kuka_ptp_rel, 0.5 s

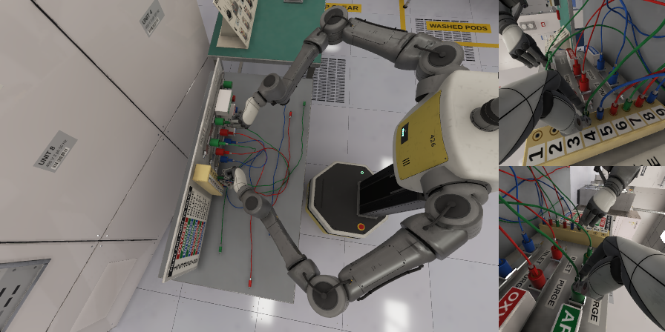R joints 66 51 -81 100 11 -21 4, 762 -70 1038, 86 2 -51, -2 100 1, 0, tips 17 40 135, 17 61 137, 7 49 68, -11 47 60. L joints 54 55 -76 94 1 -10 5, 763 160 971, 87 -1 -50, 0 100 -1, 0, tips 17 -38 134, 18 -60 136, 7 -49 68, -11 -46 60. Torso joints 766. Base. Camera 546 369 1877, 12 -29 -95, -98 -16 -7

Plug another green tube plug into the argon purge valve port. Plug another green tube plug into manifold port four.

R: PTP_REL {A1 -0.66, A2 -0.30, A3 0.32, A4 -0.34, A5 -0.51, A6 0.13, A7 -0.13}
L: PTP_REL {A1 -0.70, A2 -0.22, A3 0.46, A4 -0.12, A5 -0.42, A6 0.04, A7 -0.20}
L: GRIP(0.0)
